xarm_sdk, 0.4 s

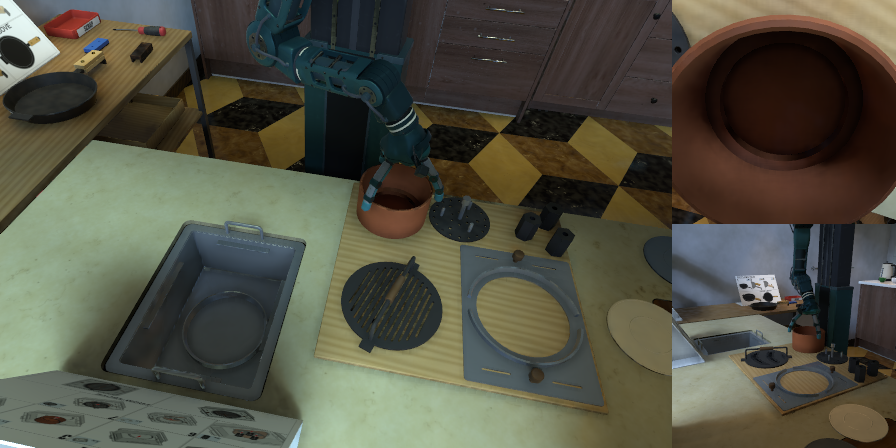R 116 174 854, 0 0 -100, 3 -100 0, 148, tips 0 -93 147, 82 47 146, -82 47 146. Base. Camera 813 238 1465, -65 -18 -73, -32 95 5
arm.set_servo_cartesian([115.7, 173.5, 854.2, 179.9, 0.0, 1.8])
arm.set_gripper_position(850)
arm.move_thumb(0.0, -92.6, 147.5)
arm.move_index(81.5, 47.1, 146.4)
arm.move_middle(-82.0, 47.3, 146.3)
base.move(0.0, 0.0, 0.0)

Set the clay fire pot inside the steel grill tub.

arm.set_servo_cartesian([115.8, 173.5, 848.9, 180.0, -0.1, 1.8])
arm.move_thumb(0.0, -88.2, 150.6)
arm.move_index(74.9, 43.1, 151.1)
arm.move_middle(-75.4, 43.9, 151.1)
